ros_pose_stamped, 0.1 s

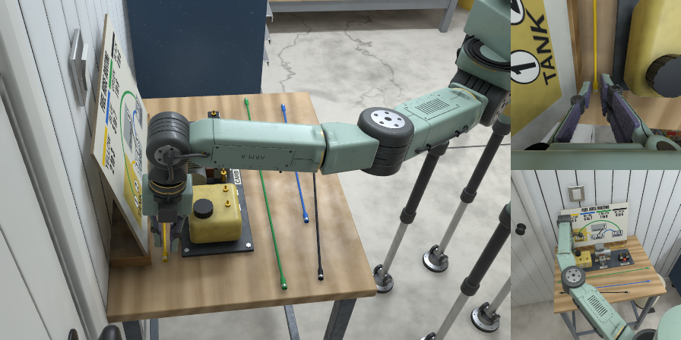R 935 -6 45, 8 -3 -100, -95 31 -8, 16. Base. Camera 1091 602 845, -34 -62 -70, -90 44 5
pose: {position: {x: 0.9348, y: -0.0060, z: 0.0452}, orientation: {x: -0.586, y: 0.809, z: -0.035, w: 0.022}}
gripper: {position: 0.0157}
base: {forward: 0.0000, left: 0.0000, turn_left: 0.000}

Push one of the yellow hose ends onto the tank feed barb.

pose: {position: {x: 0.9356, y: -0.0054, z: 0.0382}, orientation: {x: -0.582, y: 0.812, z: -0.035, w: 0.022}}
